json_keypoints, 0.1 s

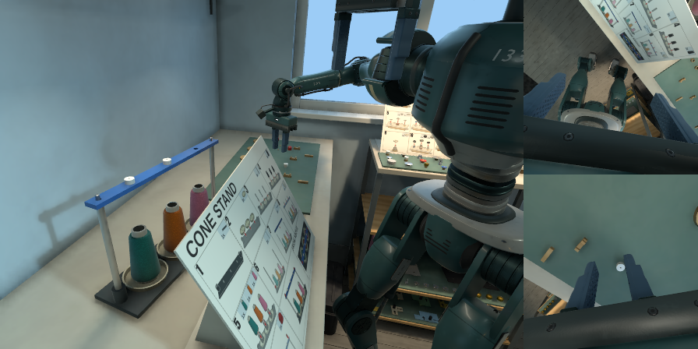R 195 -545 926, -1 -1 -100, 33 -94 1, 34. L 352 -9 1257, 0 0 -100, 0 -100 0, 110. Base. Camera 689 363 1295, -38 -82 -42, -91 41 3
{"right": {"points": [196.5, -543.8, 1046.4, 186.2, -519.8, 926.2, 204.0, -570.8, 926.7]}, "left": {"points": [352.1, -8.6, 1376.9, 352.0, -73.7, 1256.9, 352.0, 56.3, 1256.9]}, "base": [0.0, 0.0, 0.000]}

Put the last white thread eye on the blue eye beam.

{"right": {"points": [163.3, -566.8, 1017.4, 152.8, -543.1, 897.2, 170.6, -594.1, 897.7]}, "left": {"points": [352.1, -8.7, 1377.2, 352.1, -73.8, 1257.2, 352.0, 56.2, 1257.1]}, "base": [-0.1, 0.0, 0.000]}
